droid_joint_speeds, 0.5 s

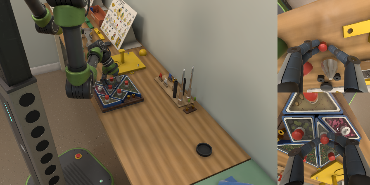R joints -43 -10 103 -36 -98 -81, 348 -43 875, -1 8 -100, -53 85 7, 15, tips 0 -17 144, 12 16 146, -12 15 147. L joints 34 20 57 -16 -42 -154, 521 546 818, -3 -3 -100, 62 79 -4, 22, tips 0 20 145, 12 -19 147, -12 -19 147. Torso joints 758. Base. Camera -346 -1024 1774, 53 57 -62, 73 -68 0

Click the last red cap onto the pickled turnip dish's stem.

[0.35, -0.14, 0.39, -0.03, -0.02, -0.32, 0.75, 0.000, -0.015, 0.002, 0.000, 0.015, 0.001, 0.000, 0.019, 0.001, 0.00, -0.01, 0.02, 0.00, -0.01, -0.01, 1.00, 0.000, -0.009, -0.002, 0.000, 0.010, -0.001, 0.000, 0.008, -0.002, 0.000, 0.000, 0.000, 0.000]
